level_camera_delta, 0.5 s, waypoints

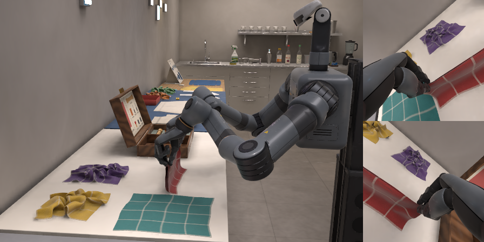R -18 454 1649, -1 100 -1, -100 -1 10, 0, tips 16 35 124, 24 50 125, 6 50 125, -14 43 56. L -45 454 1413, 1 100 1, 100 -1 -9, 0, tips 17 -36 124, 24 -51 125, 6 -50 123, -14 -43 56. Base. Camera 1415, 0 21 98, 100 -1 0

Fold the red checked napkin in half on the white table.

R461535502500500501500t503527488i499485493m500488493r500500500 L461536504500500501500t504470487i499517493m500510494r500500500 B500500500
